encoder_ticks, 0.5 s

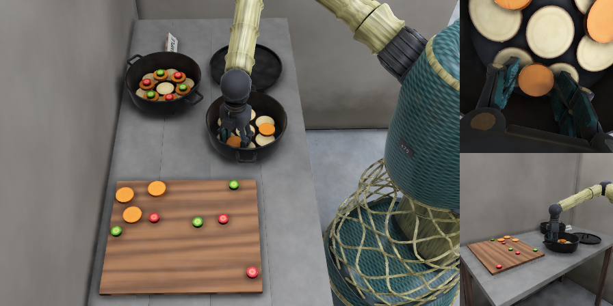R joints 132 62 40 128 -82 -70 22, 567 -316 850, -1 0 -100, -56 83 0, 59. Torso joints 538. Base. Camera 993 575 1993, -26 -57 -78, -91 42 0
3551,2753,2500,3503,1118,1250,2296,59,538,0,0,2048

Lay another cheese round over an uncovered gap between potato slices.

3572,2754,2504,3503,1137,1234,2289,61,538,0,0,2048
